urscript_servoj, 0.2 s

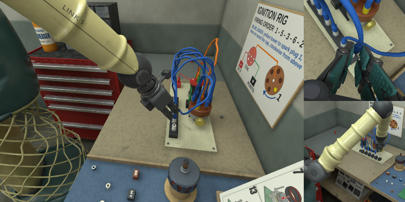R joints 157 41 -11 115 -51 -8 1, 710 -495 151, 54 12 -83, 20 -98 -1, 13. Torso joints 656. Base. Camera 506 -868 520, 27 74 -61, 94 -35 -1
servoj([2.7476, 0.7134, -0.1990, 2.0146, -0.8885, -0.1432, 0.0168])
rq_move(225)
set_torso([0.656])
set_base([0.000, 0.000, 0.0000])

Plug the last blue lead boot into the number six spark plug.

servoj([2.7199, 0.7004, -0.2012, 2.0118, -0.8900, -0.1032, 0.0210])
rq_move(255)
set_base([0.000, 0.000, -0.0007])
